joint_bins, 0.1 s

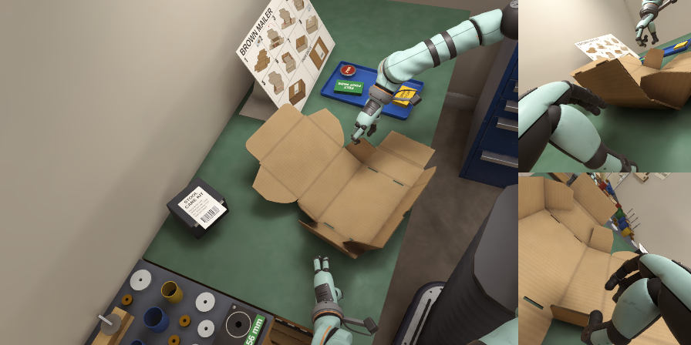R joints 63 55 -76 85 131 -42 -46, 510 -140 94, 4 17 -99, 28 94 17, 19, tips 14 17 90, 14 62 92, 6 37 62. L joints 63 75 -111 101 49 37 24, 409 234 58, 9 -57 -81, -74 51 -44, 72, tips 12 3 104, 18 -82 106, 3 -82 105. Torso joints 335. Base. Camera 247 565 996, 41 -43 -81, -83 -54 -13

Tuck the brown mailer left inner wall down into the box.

123 123 130 121 128 128 122 62 128 128 128 128 128 128 128 128 128 122 130 134 135 148 118 122 229 128 128 128 128 128 128 128 128 128 128 128 128 128
